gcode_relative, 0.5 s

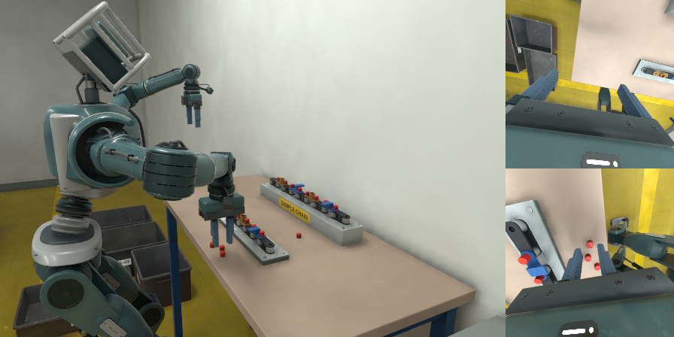R 302 -293 897, 0 0 -100, -100 -6 0, 29. L 421 365 1130, 0 0 -100, 0 -100 0, 110. Base. Camera 3 -1126 1316, 41 88 -25, 91 -42 0

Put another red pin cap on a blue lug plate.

T1 G91 G1 X-0.8 Y0.5 Z-30.0 A0.4 B-0.2 C0.5 S28.7
